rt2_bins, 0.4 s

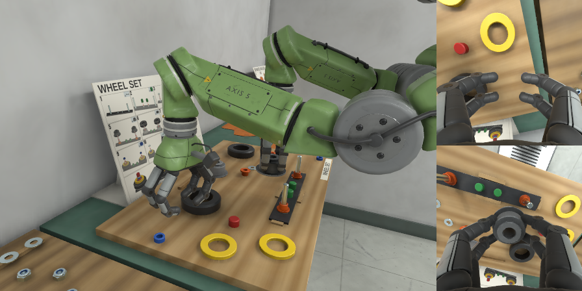R 373 -39 129, 0 -1 -100, -29 96 -1, 39, tips 18 -28 146, 18 27 146, -18 27 146, -18 -28 146. L 501 169 81, 0 0 -100, 35 94 0, 34, tips 18 25 131, 18 -25 131, -18 -25 130, -18 25 131. Base. Camera 246 611 387, 36 -87 -33, -92 -39 4

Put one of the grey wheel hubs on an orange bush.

0 123 156 135 127 128 134 207 128 128 128 128 128 128 128 128 128 128 128 128 128 128 128 128 128 128 187 128 128 128 128 128 128 128 128 128 128 128 128 128 128 128
